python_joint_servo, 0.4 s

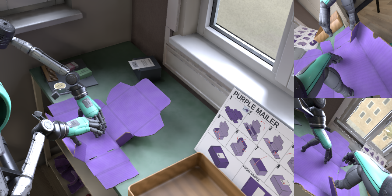R joints 0 31 -46 123 -33 -59 61, 405 -67 97, 40 2 -92, 91 8 40, 68, tips 16 6 125, 21 89 125, 4 90 125, -12 90 122, -28 92 108. L joints 66 35 -98 79 104 -32 -53, 467 49 15, 1 -3 -100, -20 98 -3, 96, tips 16 11 122, 21 -106 124, 4 -105 126, -13 -107 122, -28 -104 102. Torso joints 291. Base. Camera -32 -1057 1141, 45 64 -62, 83 -55 5
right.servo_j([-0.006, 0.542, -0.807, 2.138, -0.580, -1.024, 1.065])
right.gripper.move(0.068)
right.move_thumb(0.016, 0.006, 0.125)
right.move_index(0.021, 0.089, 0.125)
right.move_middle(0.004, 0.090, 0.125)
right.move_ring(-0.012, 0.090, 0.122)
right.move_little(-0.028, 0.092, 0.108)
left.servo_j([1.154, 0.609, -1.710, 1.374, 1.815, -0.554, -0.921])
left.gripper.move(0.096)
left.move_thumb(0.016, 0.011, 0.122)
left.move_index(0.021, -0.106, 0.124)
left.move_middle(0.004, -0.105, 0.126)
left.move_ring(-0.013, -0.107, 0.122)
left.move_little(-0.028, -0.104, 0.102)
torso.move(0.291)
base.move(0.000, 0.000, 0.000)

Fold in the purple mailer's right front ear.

right.servo_j([0.017, 0.557, -0.776, 2.221, -0.500, -1.087, 0.993])
right.gripper.move(0.070)
right.move_thumb(0.015, 0.004, 0.125)
right.move_index(0.021, 0.090, 0.125)
right.move_little(-0.028, 0.091, 0.109)
left.servo_j([1.149, 0.592, -1.727, 1.347, 1.805, -0.562, -0.909])
left.gripper.move(0.087)
left.move_thumb(0.017, 0.007, 0.123)
left.move_middle(0.005, -0.094, 0.128)
